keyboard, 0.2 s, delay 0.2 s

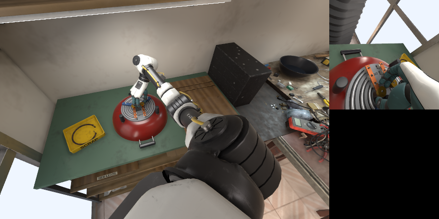R -131 590 522, 0 100 0, -62 0 -79, 28, tips 14 25 124, 24 69 125, 6 68 125, -10 40 66, -22 39 60. Base. Head -51 51. Camera 732, 0 78 63, 100 0 0

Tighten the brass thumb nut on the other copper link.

> e1 x11 index 0 -3 0 middle 0 -2 0
